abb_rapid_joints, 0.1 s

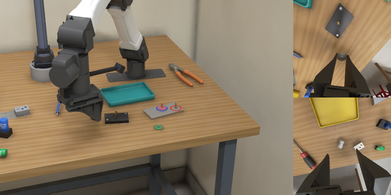R joints 1 29 70 85 91 0, 398 -296 118, -6 -1 -100, -3 100 -1, 75. L joints 33 32 80 69 90 -38, 386 122 50, -1 1 -100, 95 33 -1, 26. Camera 1540 -6 726, -86 20 -47, 22 97 1
T_ROB_R: MoveAbsJ [1.1,28.5,70.2,84.9,90.6,-0.4], vmax, fine, tool0;
T_ROB_R: g_MoveTo 75.0;
T_ROB_L: MoveAbsJ [32.9,31.7,80.2,68.8,90.1,-38.1], vmax, fine, tool0;
T_ROB_L: g_MoveTo 26.1;

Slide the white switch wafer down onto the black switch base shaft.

T_ROB_L: MoveAbsJ [31.2,26.0,86.1,68.1,90.1,-33.0], vmax, fine, tool0;
T_ROB_L: g_MoveTo 22.4;
